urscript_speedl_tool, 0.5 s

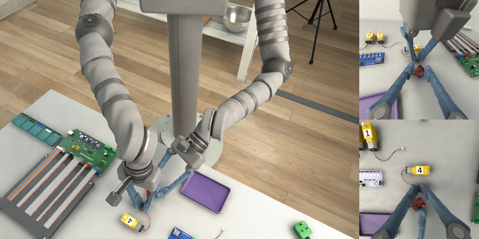R -114 705 246, -6 98 -18, -94 0 34, 10. L -75 698 290, -66 51 -54, -63 0 77, 31. Camera 724, -1 79 61, 100 1 0

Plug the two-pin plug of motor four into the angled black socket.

speedl(in_tool([0.000, 0.000, 0.001, 0.00, 0.00, 0.00]), a=5) # right
rq_move(234) # right
speedl(in_tool([0.002, -0.001, 0.001, 0.01, 0.00, -0.01]), a=5) # left
rq_move(255) # left
